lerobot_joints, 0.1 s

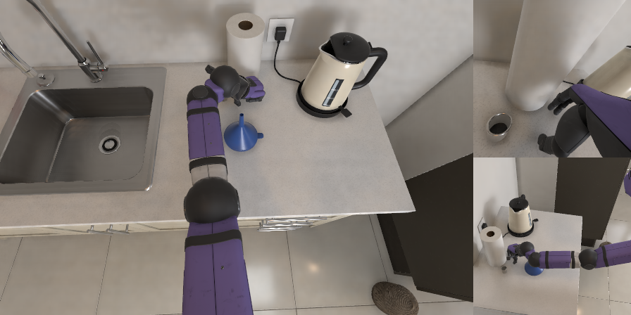R joints -6 59 34 50 -53 10, 749 -54 28, 14 8 -99, 61 -79 2, 47, tips 15 17 122, 24 78 123, 6 78 123, -9 31 78, -18 32 70. Torso joints 276. Base. Camera 259 -2 626, 40 -2 -92, -4 -100 0
{"j1.pos": -6.5, "j2.pos": 58.6, "j3.pos": 34.4, "j4.pos": 50.5, "j5.pos": -52.9, "j6.pos": 10.5, "grip.pos": 50, "thumb_x.pos": 15.0, "thumb_y.pos": 16.5, "thumb_z.pos": 122.2, "index_x.pos": 23.6, "index_y.pos": 78.4, "index_z.pos": 123.1, "middle_x.pos": 6.0, "middle_y.pos": 78.4, "middle_z.pos": 122.9, "ring_x.pos": -8.5, "ring_y.pos": 31.1, "ring_z.pos": 78.1, "little_x.pos": -18.2, "little_y.pos": 31.9, "little_z.pos": 70.4, "t1.pos": 276.0, "forward.pos": 0.0, "left.pos": 0.0, "turn_left.pos": 0.0}

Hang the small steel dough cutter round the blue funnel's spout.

{"j1.pos": -7.3, "j2.pos": 56.1, "j3.pos": 42.7, "j4.pos": 54.1, "j5.pos": -55.7, "j6.pos": -3.8, "grip.pos": 50, "thumb_x.pos": 15.3, "thumb_y.pos": 16.9, "thumb_z.pos": 122.3, "index_x.pos": 23.8, "index_y.pos": 78.1, "index_z.pos": 123.1, "middle_x.pos": 6.0, "middle_y.pos": 78.4, "middle_z.pos": 122.9, "ring_x.pos": -8.6, "ring_y.pos": 31.2, "ring_z.pos": 78.5, "little_x.pos": -17.5, "little_y.pos": 32.1, "little_z.pos": 70.7, "t1.pos": 276.1, "forward.pos": -0.1, "left.pos": 0.0, "turn_left.pos": 0.0}
